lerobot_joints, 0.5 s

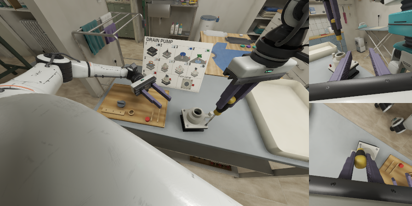R joints 103 21 -88 92 -78 97 30, 452 -56 238, 0 0 -100, -67 75 0, 29. L joints 67 58 -96 79 -7 81 63, 401 156 164, -26 -96 -5, -96 26 0, 50. Torso joints 376. Base. Head 32 52. Camera 134 40 527, 52 32 -79, 53 -85 0
{"right_j1.pos": 103.1, "right_j2.pos": 20.8, "right_j3.pos": -87.6, "right_j4.pos": 91.6, "right_j5.pos": -77.7, "right_j6.pos": 96.5, "right_j7.pos": 30.1, "right_grip.pos": 22, "left_j1.pos": 67.0, "left_j2.pos": 57.7, "left_j3.pos": -95.9, "left_j4.pos": 78.7, "left_j5.pos": -6.8, "left_j6.pos": 81.3, "left_j7.pos": 63.0, "left_grip.pos": 39, "t1.pos": 375.7, "forward.pos": 0.0, "left.pos": 0.0, "turn_left.pos": 0.0, "pan.pos": 32.0, "tilt.pos": 52.3}

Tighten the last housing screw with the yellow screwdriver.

{"right_j1.pos": 100.4, "right_j2.pos": 20.5, "right_j3.pos": -84.2, "right_j4.pos": 91.2, "right_j5.pos": -79.9, "right_j6.pos": 99.0, "right_j7.pos": -37.6, "right_grip.pos": 15, "left_j1.pos": 67.0, "left_j2.pos": 57.7, "left_j3.pos": -95.9, "left_j4.pos": 78.7, "left_j5.pos": -6.8, "left_j6.pos": 81.3, "left_j7.pos": 63.1, "left_grip.pos": 39, "t1.pos": 375.5, "forward.pos": 0.0, "left.pos": 0.0, "turn_left.pos": 0.0, "pan.pos": 31.9, "tilt.pos": 52.3}
